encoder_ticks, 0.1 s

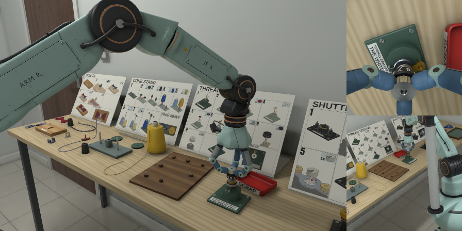R joints 15 43 70 3 58 22, 576 -163 85, -1 0 -100, 78 -62 -1, 21, tips 0 -19 131, 16 8 131, -16 9 131. Torso joints 247. Camera 20 -565 459, 62 74 -28, 76 -65 -2
2223,2542,2844,2079,2712,2299,21,0,-19,131,16,8,131,-16,9,131,247

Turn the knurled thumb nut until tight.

2223,2538,2851,2080,2704,2639,6,0,-12,127,4,2,122,-5,2,123,247
